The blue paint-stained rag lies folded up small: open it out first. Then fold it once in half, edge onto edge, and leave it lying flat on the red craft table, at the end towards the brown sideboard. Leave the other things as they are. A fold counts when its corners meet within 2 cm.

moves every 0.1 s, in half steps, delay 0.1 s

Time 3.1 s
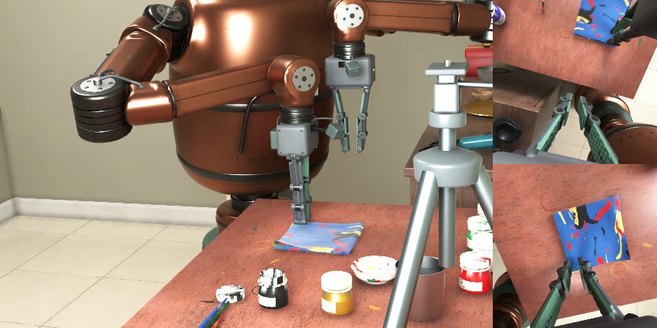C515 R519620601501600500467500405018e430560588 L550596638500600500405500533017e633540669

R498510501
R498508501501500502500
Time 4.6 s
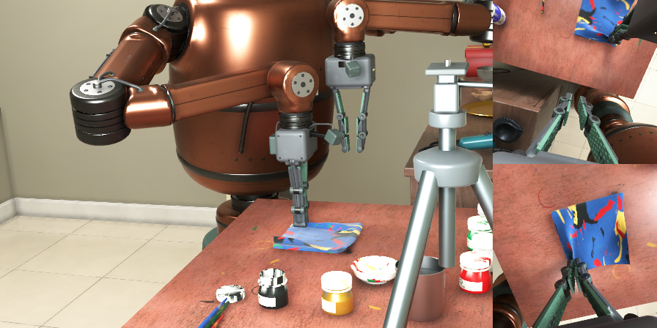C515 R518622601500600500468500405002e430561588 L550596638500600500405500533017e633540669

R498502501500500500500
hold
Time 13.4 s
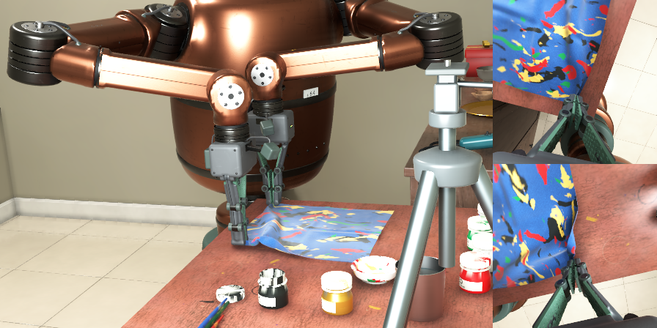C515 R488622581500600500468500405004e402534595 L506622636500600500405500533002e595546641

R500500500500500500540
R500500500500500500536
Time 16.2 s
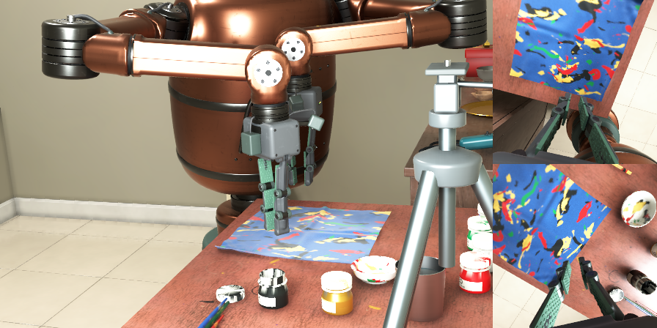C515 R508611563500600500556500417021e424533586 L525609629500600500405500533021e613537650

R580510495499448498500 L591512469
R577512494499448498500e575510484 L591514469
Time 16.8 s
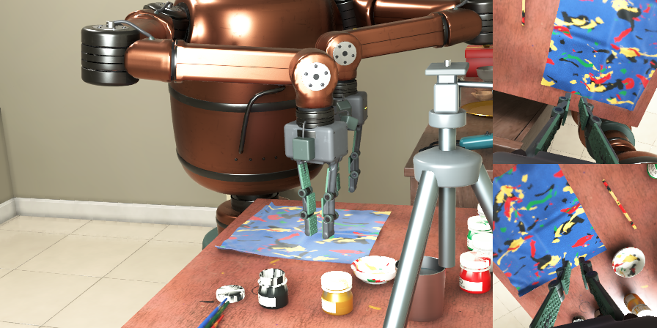C515 R526613562500600501583501444021e439536583 L544612622500600500405500533021e625537660

R533504499498458499500 L540506486
R518502499
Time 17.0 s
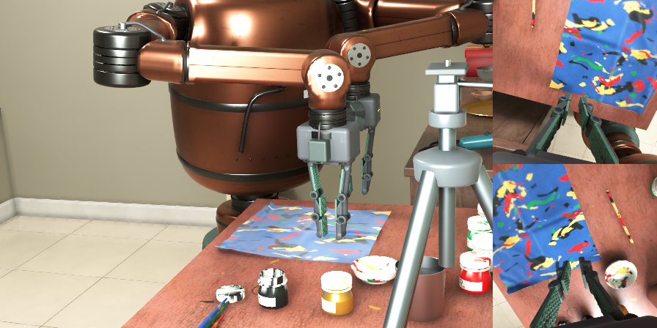C515 R530614561499600501590501457021e444537582 L550613621500600500405500532021e628537663

L510500497
hold
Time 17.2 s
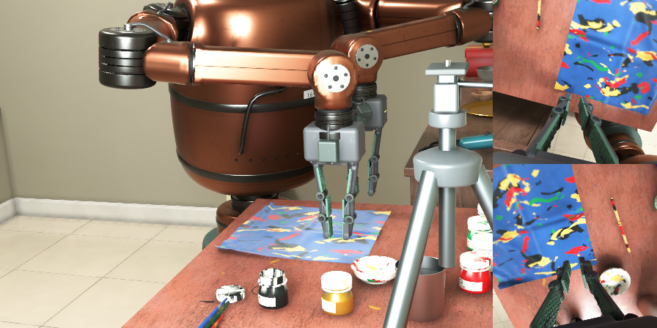C515 R532614561500600500594500467021e446537582 L552614620500600500405500533021e630537664

hold
R502500499 L502502499
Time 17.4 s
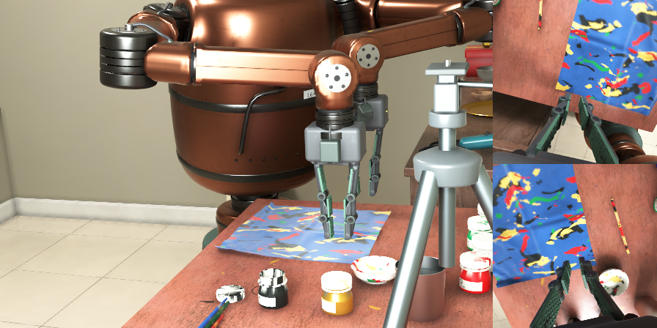C515 R532614561500600500594500467021e446537582 L553614620500600500405500533021e630537664

R512504490 L512506492
R525510478500498500500 L526512482
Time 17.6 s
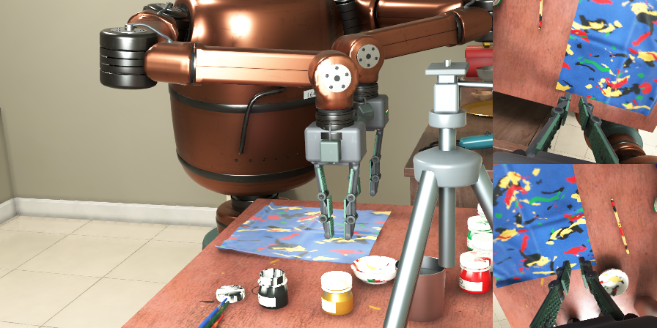C515 R532614561500600500594500467021e446537582 L553614620500600500405500533021e630537664

R539522464 L542522471
R545530455 L551532466
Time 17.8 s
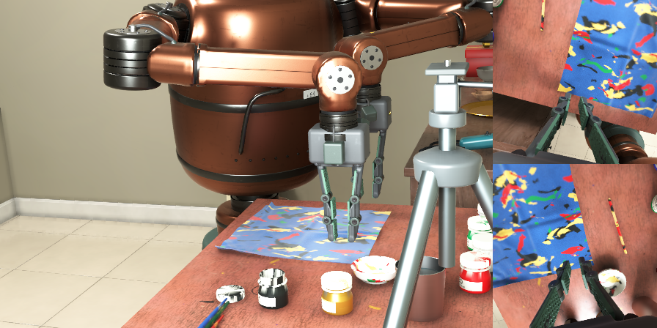C515 R535615559500600500595500467021e447538582 L555615618500600500405500533021e630537665

R542538459 L545538470
R530538468 L535540477
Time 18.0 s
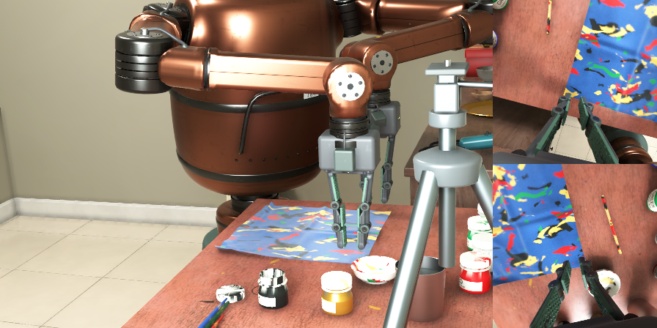C515 R538618556500600500595500468021e452540582 L559618615500600500405500532021e631538666

R518534482 L521532486
R508524491 L508524493500498500500
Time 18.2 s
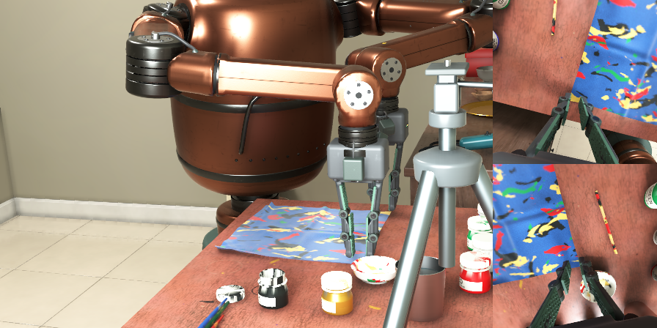C515 R541621553500600500595501468021e457542582 L562621613500600500405500533021e632540667

R503514497 L502516499
R501508498500500500493 L500508500500498500493
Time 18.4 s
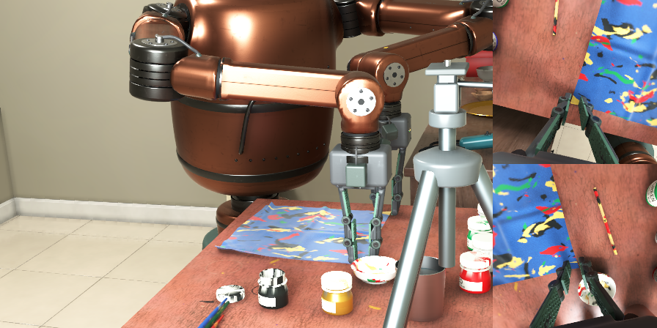C515 R541622552500600500595500468021e458543583 L562622613500600500405500532021e632541667

L500508500
R500510500500500500479 L500510500500500500479
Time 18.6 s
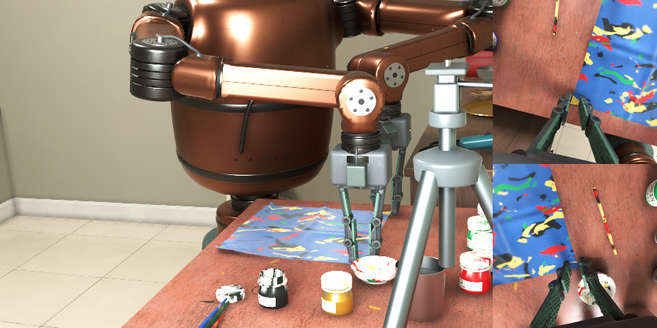C515 R541623552500600500595500468019e458543583 L562622613500600500405500532021e632541667

R501508502
L501508502
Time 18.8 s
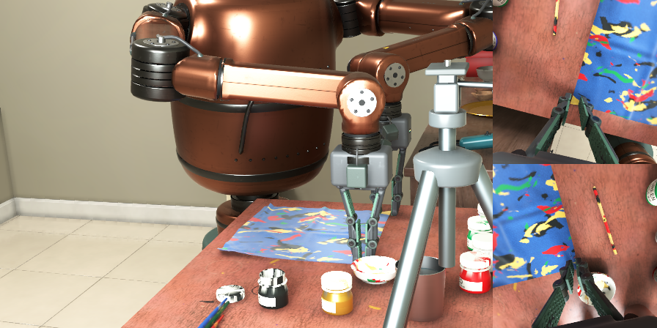C515 R542623552499600500595501468004e459544583 L562623613500600500405500532020e632542667

R500504500
L502506501
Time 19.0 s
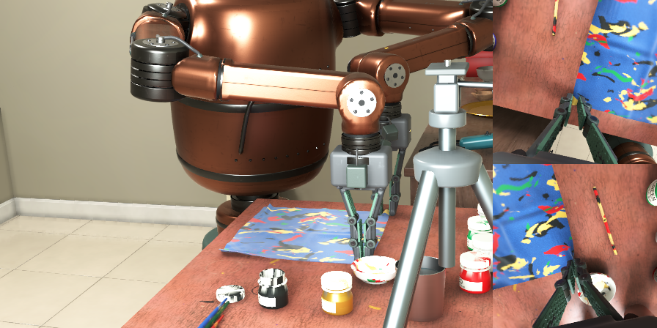C515 R542623552500600500595500468002e459544583 L562623613499600500405499532010e632542667

hold
hold
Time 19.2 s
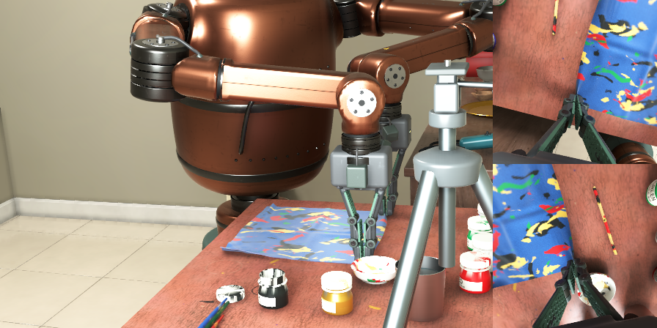C515 R542623552500600500595500468002e459544583 L562623613499600500405499532002e632542667

hold
R481482508500502500500e477482498 L483482507499502498500
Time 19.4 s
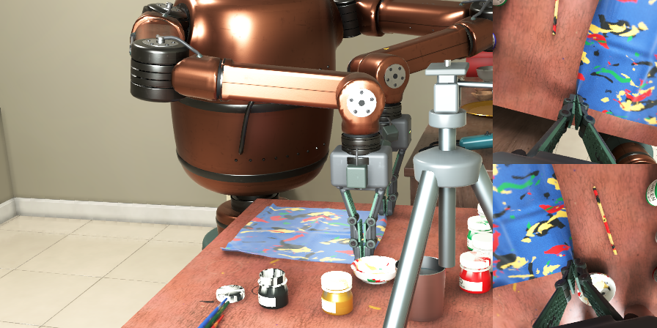C515 R542623552500600500595500468002e459544583 L562623613499600500405499532002e632542667

R461458516e451468496 L463458515499504498500
R436426523e422450496 L438424522
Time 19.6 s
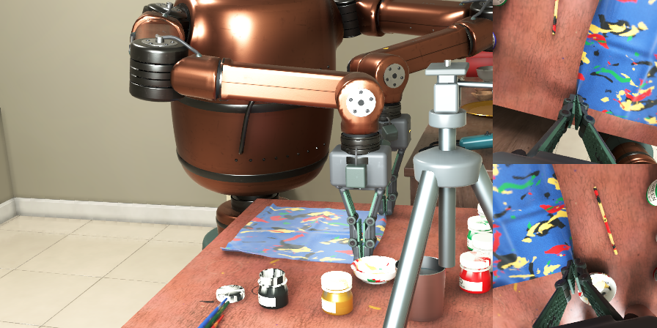C515 R541622553499600500595500468002e458543583 L561622613500600500405500532002e632542667

R419400530502502499500e406440498 L421400529
R412388534502502499500e403434503 L413388532
